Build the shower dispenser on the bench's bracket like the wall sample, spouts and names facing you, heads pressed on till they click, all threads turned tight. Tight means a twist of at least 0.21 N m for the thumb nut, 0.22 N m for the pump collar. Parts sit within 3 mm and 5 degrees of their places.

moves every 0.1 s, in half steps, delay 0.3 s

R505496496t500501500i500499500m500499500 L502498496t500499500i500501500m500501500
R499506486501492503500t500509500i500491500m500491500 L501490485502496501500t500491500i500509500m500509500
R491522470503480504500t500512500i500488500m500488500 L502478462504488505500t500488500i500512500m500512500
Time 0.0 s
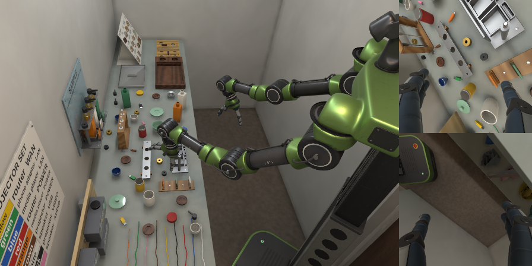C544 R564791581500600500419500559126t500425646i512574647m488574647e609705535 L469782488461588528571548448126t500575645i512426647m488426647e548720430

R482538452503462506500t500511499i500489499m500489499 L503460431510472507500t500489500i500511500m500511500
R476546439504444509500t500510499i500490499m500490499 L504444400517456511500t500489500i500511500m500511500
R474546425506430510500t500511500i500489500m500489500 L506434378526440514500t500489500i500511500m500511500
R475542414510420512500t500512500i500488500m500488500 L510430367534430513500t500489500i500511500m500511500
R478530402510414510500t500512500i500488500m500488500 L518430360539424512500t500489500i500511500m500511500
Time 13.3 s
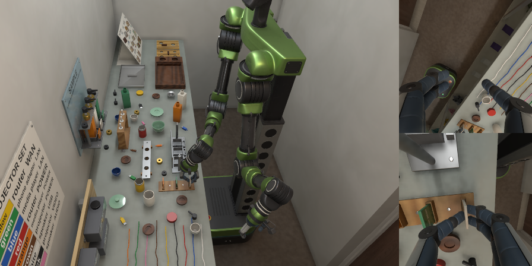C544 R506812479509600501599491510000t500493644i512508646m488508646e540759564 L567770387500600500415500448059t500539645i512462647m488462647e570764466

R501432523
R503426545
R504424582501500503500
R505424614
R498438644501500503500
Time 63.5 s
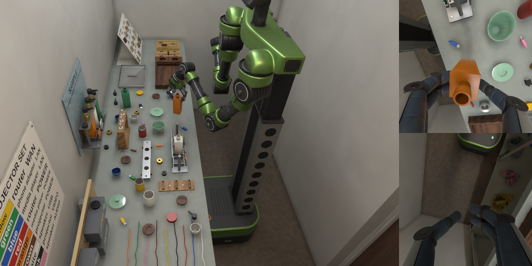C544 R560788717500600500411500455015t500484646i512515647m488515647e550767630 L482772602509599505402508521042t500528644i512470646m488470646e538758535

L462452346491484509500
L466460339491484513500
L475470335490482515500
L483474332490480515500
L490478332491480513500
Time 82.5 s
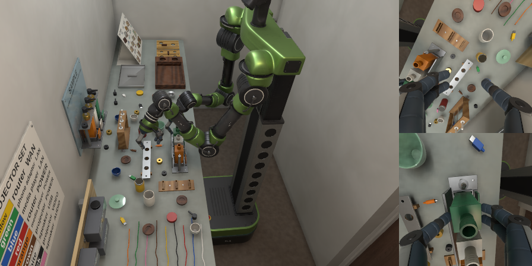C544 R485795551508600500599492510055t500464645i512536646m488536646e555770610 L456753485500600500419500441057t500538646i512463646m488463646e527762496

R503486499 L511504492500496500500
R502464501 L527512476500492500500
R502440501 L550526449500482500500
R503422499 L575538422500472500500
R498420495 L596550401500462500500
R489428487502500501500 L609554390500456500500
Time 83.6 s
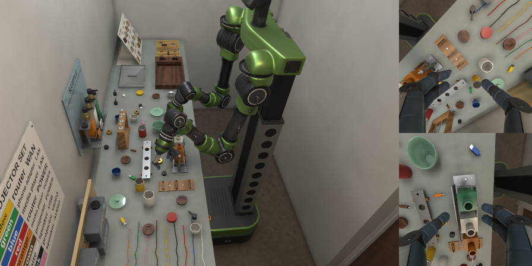C544 R481778547507600500599493510060t500461645i512538646m488538646e545769600 L478765461500600501442501419057t500538646i512463646m488463646e549768492

R381542409499500506500 L530514473
R383558410499500506500 L516506488
R388574413499500506500
R403584423
R422588438497500505500
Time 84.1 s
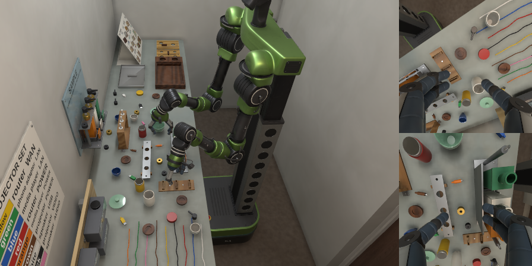C544 R460783531505600501599495510061t500460645i512539646m488539646e530765586 L488770450500600501452501412057t500538646i512463646m488463646e557770494

R447588458
R469584477
R487576491498500504500
R496568498
R502552501
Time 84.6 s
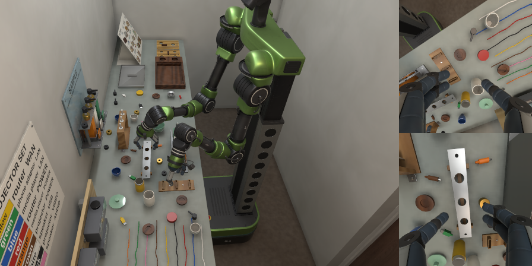C544 R444801519503600500599497510061t500460645i512539646m488539646e522761579 L489770450500600500452500412057t500538646i512463646m488463646e557770494

R504534502
hold
hold
R501500503
hold
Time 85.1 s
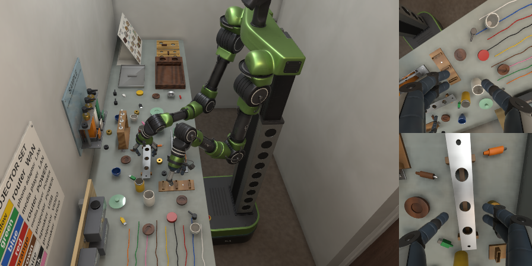C544 R444810519502600500599498510061t500460645i512539646m488539646e523761579 L489770450500600500452500412057t500538646i512463646m488463646e557770494

hold
hold
hold
R501498503 L502498505
hold
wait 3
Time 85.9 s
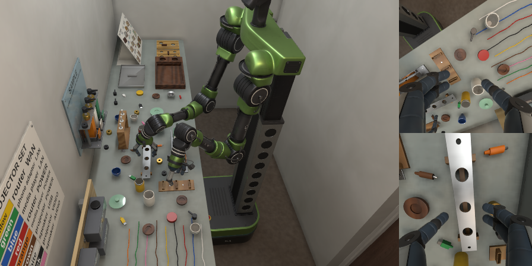C544 R444810519502600500599498510061t500460645i512539646m488539646e523761580 L489770450500600500452500412057t500538646i512463646m488463646e557770494

R501512503
R501526503
R501538503
R501540503
R502534501
R502528501
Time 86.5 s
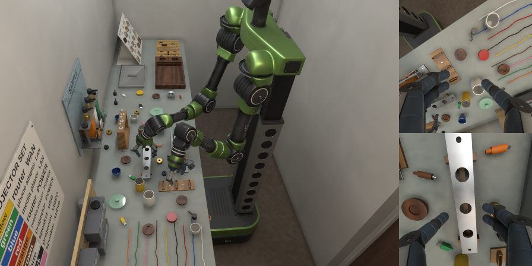C544 R444813519502600500599498510061t500460645i512539646m488539646e523761580 L489770451500600500452500412057t500538646i512463646m488463646e557770494

hold
hold
R501502503
Rt500504500i500496500m500496500
Rt500512500i500488500m500488500
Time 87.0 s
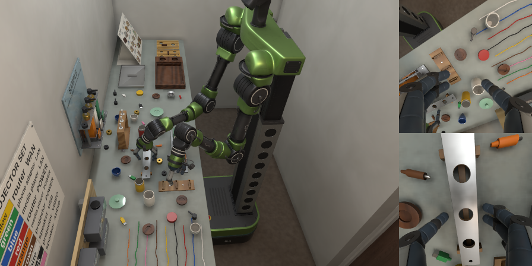C544 R443818519502600500599498510061t500460645i512539646m488539646e523761580 L489770451500600500452500412057t500538646i512463646m488463646e557770494

Rt500512500m500488500
Rt500507500i500493500m500493500
Rt500507498i500495499m500494499
Rt500519493i500486496m500486496
Rt500530487i500477492m500476492
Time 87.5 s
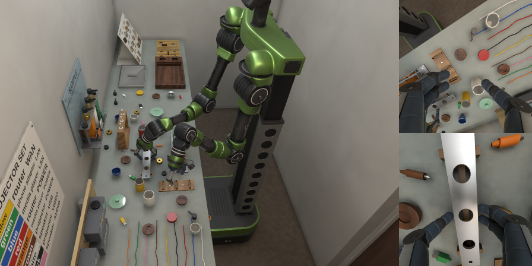C544 R443818519502600500599498510042t500470646i512529646m488529647e523761580 L489770451500600500452500412057t500538646i512463646m488463646e557770494

Rt500530487i500475492m500475491
Rt500530487i500473491m500473491
hold
hold
R502476501
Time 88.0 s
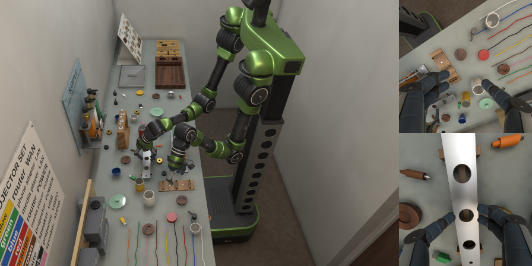C544 R443819519502600500599498510038t500474644i512528646m488528646e523761580 L489770451500600500452500412057t500538646i512463646m488463646e557770494

R504452502
R509428505
R520412509
R543400516501500498500
R566392524
R590390532
R603390537
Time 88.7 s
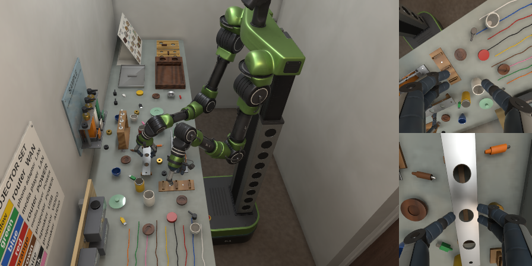C544 R445808519502600500599498510038t500474644i512528646m488528646e524762581 L489770450500600500452500412057t500538646i512463646m488463646e557770494

R614394541502500496500
R620398543
R621408544
R620420543500500496500
R608444540
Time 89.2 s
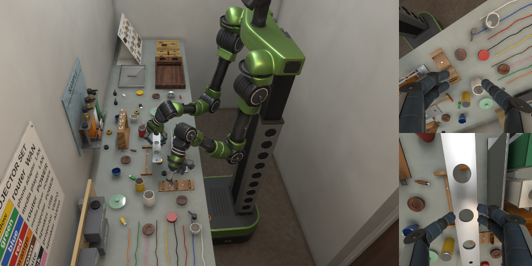C544 R463787525502600500599498510037t500474644i512528646m488528646e533766586 L489770451500600500452500412057t500538646i512463646m488463646e557770494

R589466534
R565498523502500496500
R542522515
R522538510
R511540506
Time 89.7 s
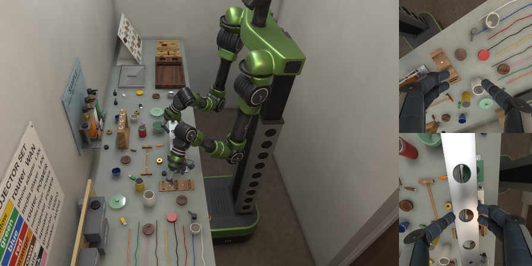C544 R484775533504600500599496510037t500474644i512528646m488528646e541768592 L489770451500600500452500412057t500538646i512463646m488463646e557770494

R505532503
R504520502
R502510501
R502504501t500529488m500472490
hold
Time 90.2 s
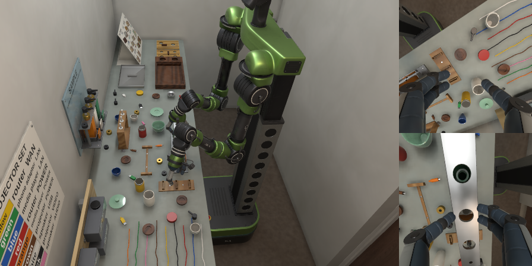C544 R487781534505600501599495510037t500474644i512528646m488528646e544769596 L489770451500600500452500412057t500538646i512463646m488463646e557770494

hold
hold
R504510502
R502522501
R502532501
R501536503
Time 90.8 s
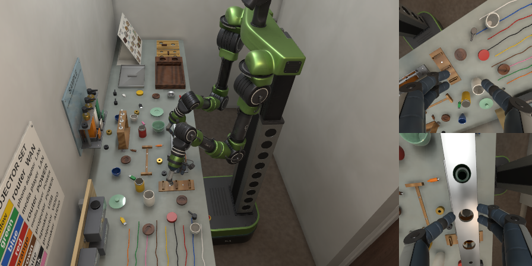C544 R487782534505600501599495510037t500474644i512528646m488528646e545769596 L489770451500600500452500412057t500538646i512463646m488463646e557770494

R501534503
R501528503
hold
R504508502
hold
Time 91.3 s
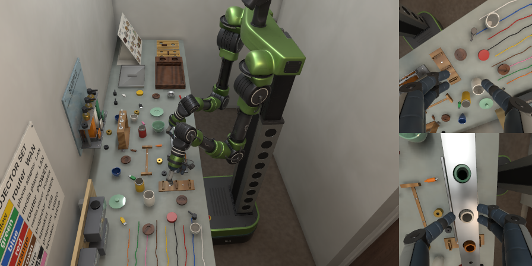C544 R487788534505600501599495510037t500474644i512528646m488528646e546769599 L489770451500600500452500412057t500538646i512463646m488463646e557770494

hold
hold
Rt500522493i500479494m500479494
Rt500508498i500493498m500493498
Rt500499500i500501500m500501500
Rt500498500i500502500m500502500
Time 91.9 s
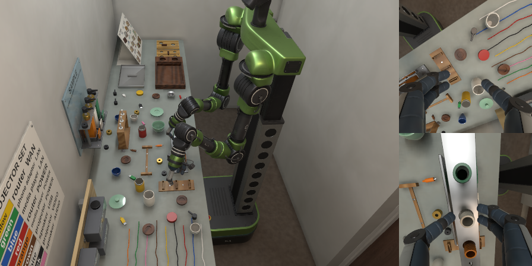C544 R487790534505600501599495510038t500473644i512528646m488528646e547769599 L489770451500600500452500412057t500538646i512463646m488463646e557770494

R502500501t500498500i500503500m500503500
Rt500497500i500504500m500504500
Rt500495500i500505500m500505500
Rt500495501i500503501
Rt500496501m500502500
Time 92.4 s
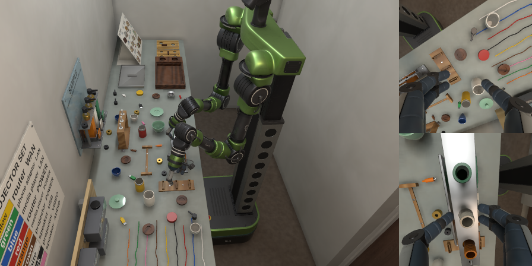C544 R487790534505600501599495510045t500470644i512532646m488532646e547769599 L489770451500600500452500412057t500538646i512463646m488463646e557770494

hold
R501494503
R501476503
R501452503
R499430506500502500500
R492418514500504500500
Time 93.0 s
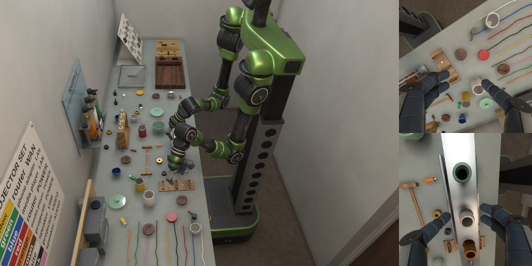C544 R487790534505600501599495510053t500464645i512535647m488535646e547769599 L489770451500600500452500412057t500538646i512463646m488463646e557770494

R481420531500510500500
R466426552502516501500
R446432580501524503500
R429436603501528503500
R417440621501530503500
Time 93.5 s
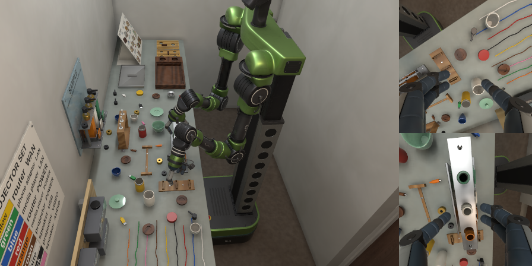C544 R485777536505600500600495507053t500464645i512535647m488535646e542769594 L489770450500600500452500412057t500538646i512463646m488463646e557770494

R411446629503532504500
R408450634503532504500
R407454636502534505500
R407456636502532505500
R407456636502532505500
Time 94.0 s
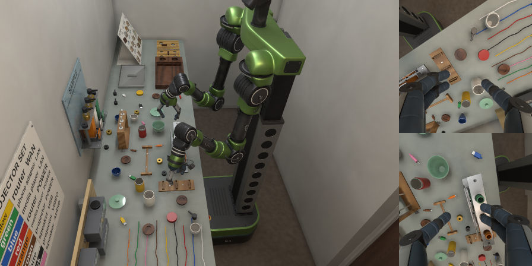C544 R468764559503600500599497486053t500464645i512535647m488535646e534767594 L489770451500600500452500412057t500538646i512463646m488463646e557770494

R411458632503528504500
R416462623501526503500
R433468600501520503500
R451476576 L502498501
R471484546
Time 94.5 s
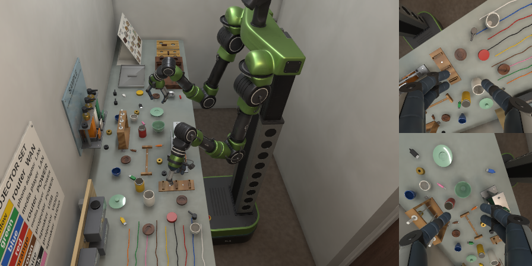C544 R452756583501600499595499467053t500464645i512535647m488535646e521764597 L489770451500600500452500412057t500538646i512463646m488463646e557770494

R485492524
R494496511502502501500
hold
hold
hold
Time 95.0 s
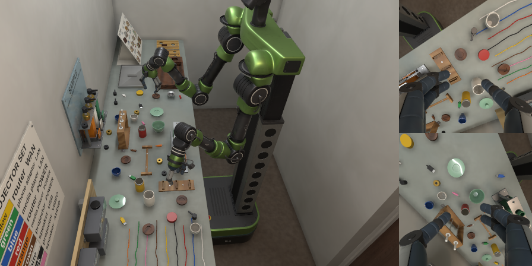C544 R444753595500600500592500461053t500464645i512535647m488535646e515762599 L489770451500600500452500412057t500538646i512463646m488463646e557770494

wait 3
R504500500
hold
hold
R503498499
hold
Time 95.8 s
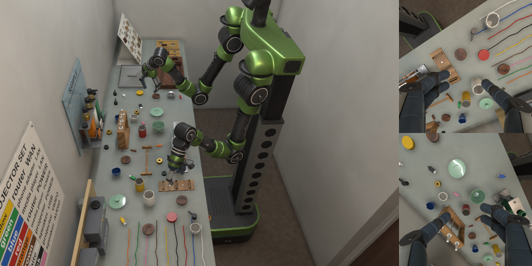C544 R444753595500600500592500460053t500464645i512535647m488535646e515762599 L489770451500600500452500412057t500538646i512463646m488463646e557770494

hold
R502504501 L502504501
R502516501e500518500 L502516501e498518499
R502536501e500536500 L502534501e500536500
R502554501e502552501 L502552501e502550501
R502564501e506558501 L502564501e505556503
R502564501e506560501 L502564501e505556503
R502558501e502558501 L502560501e504556502
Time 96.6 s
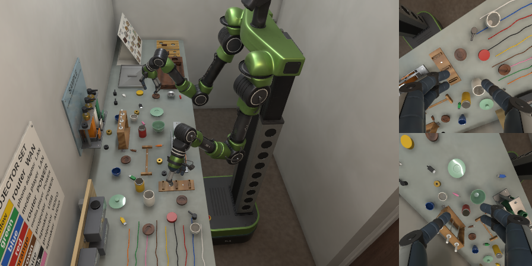C544 R444756595500600500592500460053t500464645i512535647m488535646e515766599 L489774451500600500452500412057t500538646i512463646m488463646e558774494

R502546501e494554499 L504548502e495556497
R502530501e489540499 Le489544494
L502514501
hold
hold
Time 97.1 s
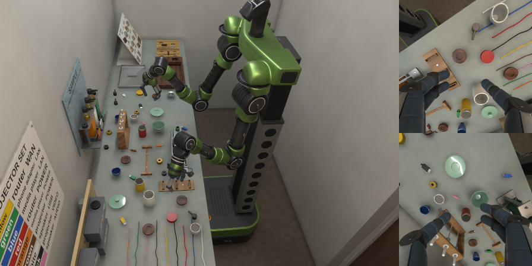C544 R444768595500600500592500460053t500464645i512535647m488535646e515777599 L489785451500600500452500412057t500538646i512463646m488463646e558784494

hold
L480492508502498501500t500497500i500503500m500503500
L451484515504498500500t500495500i500505500m500505500
L411472527508496502500t500495500
R502500501 L381466536514496503500t500495500i500505500m500505500
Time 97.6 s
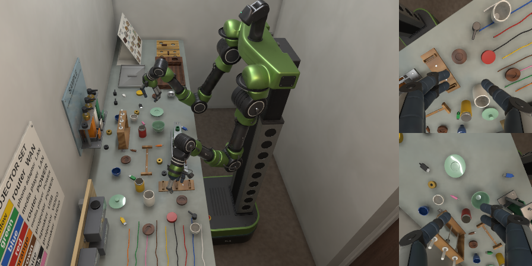C544 R444769595500600500592500460053t500464645i512535647m488535646e515778599 L488786451500600500452500412057t500538646i512464646m488463646e557786494

L361464548520492504500t500496499i500503500m500503500
L351466559524490506500t500487497i500509498m500509498
L346472567526490507500t500497500i500502500m500502500
L348480573528490508500t500502501
L348490580528490506500
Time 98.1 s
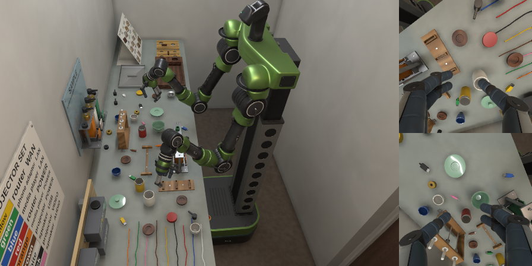C544 R443769595500600500592500460053t500464645i512535647m488535646e515778599 L469781457499600508455507411044t500530645i512470646m488470646e536781488

L351500584528490506500
L354514587528492506500
L357528589528494506500
L363546590529494509500
L371564590529492513500
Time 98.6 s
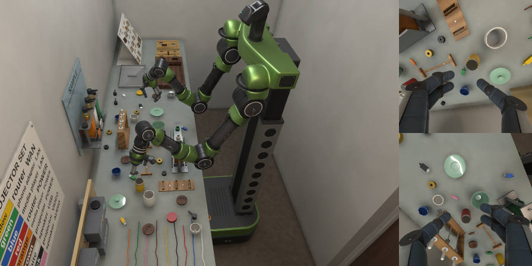C544 R444769595500600500592500460053t500464645i512535647m488535646e515778599 L438779472495596526461522411041t500530646i512472646m488472646e515771488

L379582587531492519500
L388598583532490521500
L396608585532490526500
L404612587531488528500
L412604596525490529500
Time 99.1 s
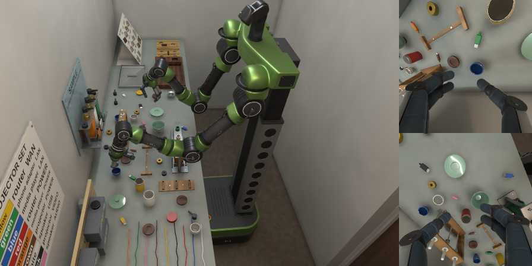C544 R444769595500600500592500460053t500464645i512535647m488535646e515778599 L411790490487589544462537415041t500530646i512472646m488472646e505765490

L422588603516494529500
L433558612506500528500
L445528620493506526500
L457500627479510523500
L465482629470514518500
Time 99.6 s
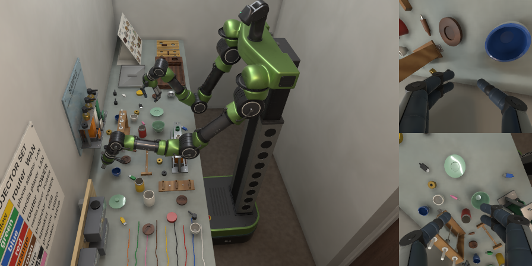C544 R444769595500600500592500460053t500464645i512535647m488535646e515778599 L392809509471577557460544420041t500530646i512472646m488472646e502762496

L474480613467514514500
L480492589472514510500
L487512559480510508500
L490528536
L493526517495502502500
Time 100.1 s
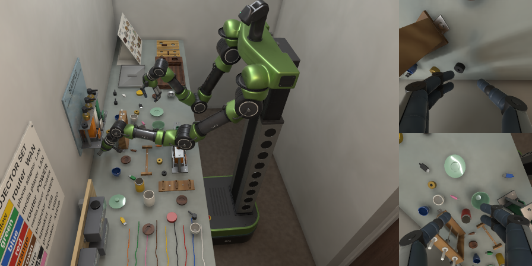C544 R444769595500600500592500460053t500464645i512535647m488535646e515778599 L383809534465581547448525418041t500530646i512472646m488472646e498757508

hold
L501506503
hold
hold
hold
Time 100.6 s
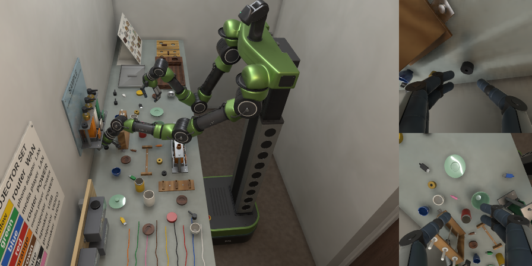C544 R444769595500600500592500460053t500464645i512535647m488535646e515778599 L382814538465583544446520419041t500530646i512472646m488472646e495754511

hold
hold
L505498496
L503498495
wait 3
L501508503
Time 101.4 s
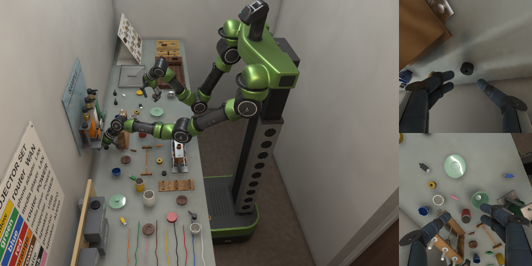C544 R444769595500600500592500460053t500464645i512535647m488535646e515778599 L382814538465583544446520418041t500530646i512472646m488472646e495754511

L501520507
L500530509
L501532507
L503522504
L502510501
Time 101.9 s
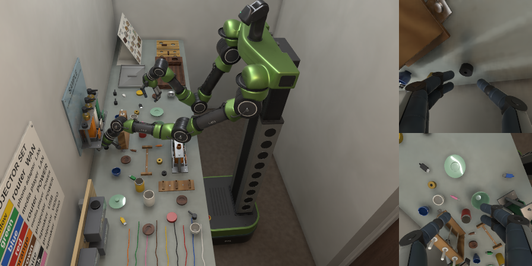C544 R444769595500600500592500460053t500464645i512535647m488535646e515778599 L381816539465583544446520419041t500530646i512472646m488472646e494753512

hold
Lt500496500i500504500m500504500
Lt500488500i500512500m500512500
Lt500488500
Lt500492498i500506499m500506499
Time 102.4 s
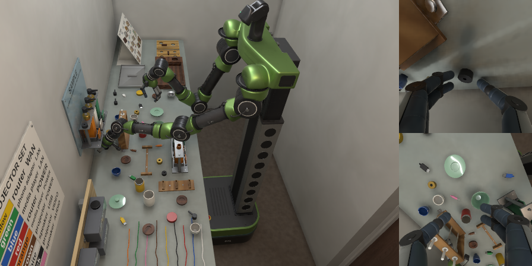C544 R444769595500600500592500460053t500464645i512535647m488535646e515778599 L381819539465583544446520418040t500529645i512472646m488472646e493752512

Lt500483492i500514495m500513495
Lt500481492i500516494m500513495
Lt500491497i500512496m500506498
Li500515495
hold
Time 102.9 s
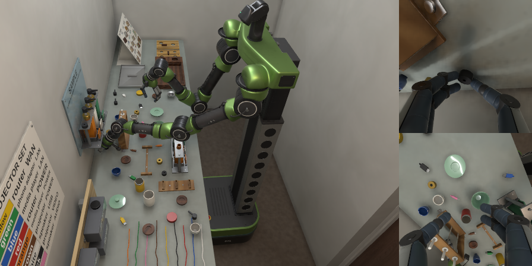C544 R444769595500600500592500460053t500464645i512535647m488535646e515778599 L381820540465583544446520418014t500515643i512479647m488490643e493752512

Lt500495498i500514495m500498501
Lt500496499i500514496m500498501
Li500513496m500498501
Lt500494499i500513496m500499501
L504496497t500493498
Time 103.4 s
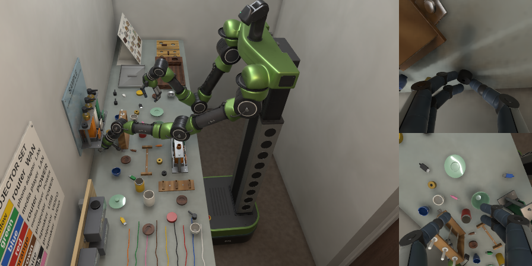C544 R444769595500600500592500460053t500464645i512535647m488535646e515778599 L381820540465583544446520418015t500516644i512479647m488490643e493752512

L506480492504500500500
L512466486511496497500i500512497
L520462470528490490500t500494498i500511497
L529470454545484483500
L542476434561482476500
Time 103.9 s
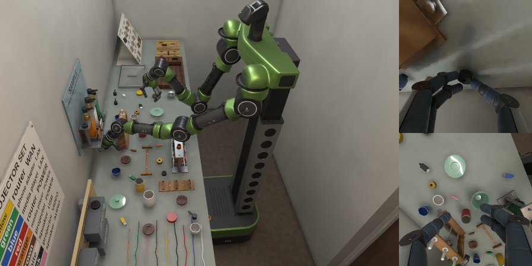C544 R444769595500600500592500460053t500464645i512535647m488535646e515778599 L381818539465582545446522419016t500517645i512480647m488489644e495753511

L556476421567480468500
L576462409566484461500t500493498i500512496m500501500
L594446405561488458500t500491497i500514495m500502499
L605426409549492458500t500490496i500515495m500503499
L615414416536498462500t500489496i500516495m500503499
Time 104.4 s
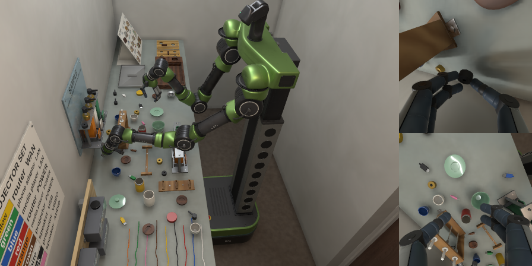C544 R444769595500600500592500460053t500464645i512535647m488535646e515778599 L390812527471567568463558427016t500517645i512480647m488489644e499760499

L623406427521502473500t500488495i500517494m500503499
L627404436511506483500t500488496
L629410449499506497500t500489496
L629420462490508510500t500490497
L617442485482508522500i500516495
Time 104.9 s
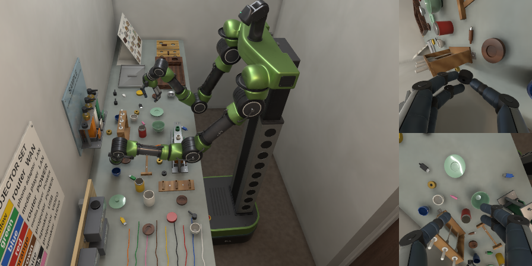C544 R444769595500600500592500460053t500464645i512535647m488535646e515778599 L411796511482555582481579442013t500516644i512479647m488493643e509768489

L603466507474508527500t500491497m500499500
L580496533470510531500i500515495
L561522555465510531500t500492498i500514496m500498501
L543552580460512533500i500515495
L530574600454512530500t500496499i500512496m500496502
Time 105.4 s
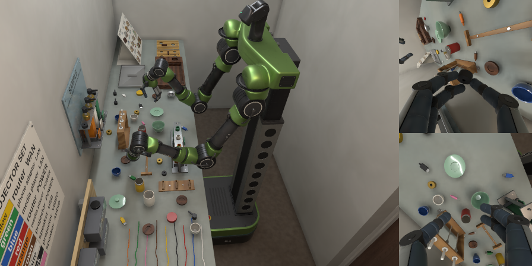C544 R444769595500600500592500460053t500464645i512535647m488535646e515778599 L433786508478562575468568434014t500516645i512479647m488493643e527778491

L517590616451512528500t500499500i500508498m500494502
L507598624453512525500
L499600624457512520500
L495594615464510517500t500496498
L495578595474508511500t500494498i500508498m500501500
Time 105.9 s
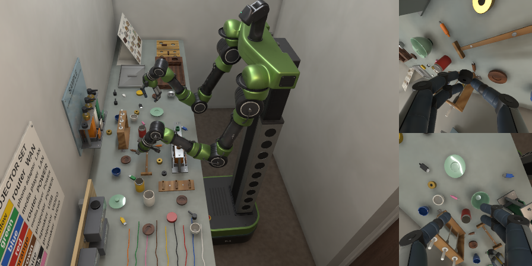C544 R444769595500600500592500460053t500464645i512535647m488535646e515778599 L438800526469577556452539421018t500519646i512480647m488487645e543784500

L495558570485504508500t500493497i500509497
L497534544493502505500t500490497i500512496m500504499
L499518522t500492497i500511496m500503499
Lt500496499i500508497m500499500
Li500509497
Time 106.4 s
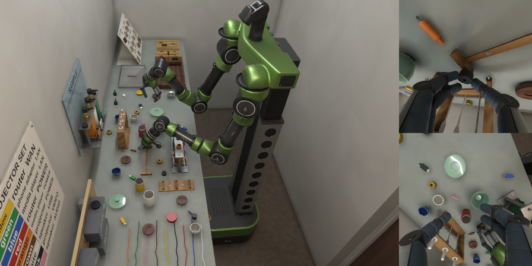C544 R444769595500600500592500460053t500464645i512535647m488535646e515778599 L436816544465583544446520419016t500518645i512480647m488488645e545784504

Lt500495499i500510497m500499500
Lt500492497i500512496m500502499
Lt500490497i500513496m500504499
Lt500489496i500514495
Lt500488495i500516494m500504498
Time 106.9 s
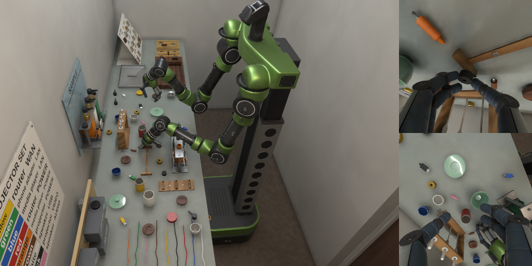C544 R444769595500600500592500460053t500464645i512535647m488535646e515778599 L436816545465583544445520419016t500518645i512480647m488488644e545784505

R503492499 L503496499t500488496m500503499
R503482499e498484499 L503484499t500489497i500516495e497484501
R502468501e500468500 L503470499t500490497e497468501
R502452501e502452501 L503452499t500492498i500514496m500498501e497452501
R503440499e498444499 L503440499t500498499i500510497m500494502e497444501
R503428499e490438497 L503428499t500499500i500508498m500493503e495440502
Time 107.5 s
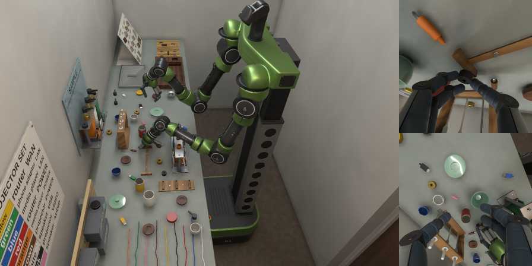C544 R444768595500600500592500460053t500464645i512535647m488535646e515776599 L436815545465583544445520419013t500517645i512480647m488493643e545782505

R503430499e492438498 L503430499i500507498m500494502e495440502
R503436499e496440500 L500436500i500508498m500497501e495440502
R503440499e498442499 L503440499i500507498e497442501
R503440499e498442499 L503440499e497442501
R503440499e498442499 L503440499e497442501
